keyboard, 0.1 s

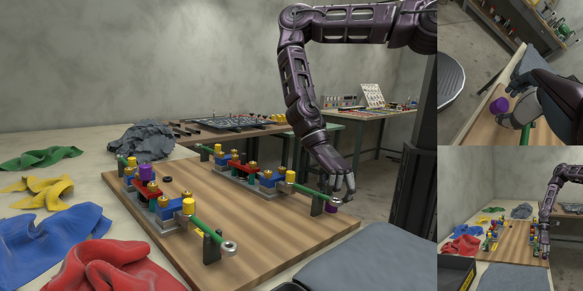R 269 258 579, 0 100 0, 58 0 -81, 40, tips 13 13 104, 20 66 106, 6 65 105, -8 34 56, -18 33 50. Base. Camera 319, 1 25 97, 100 -3 0

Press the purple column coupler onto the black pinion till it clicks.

> f2
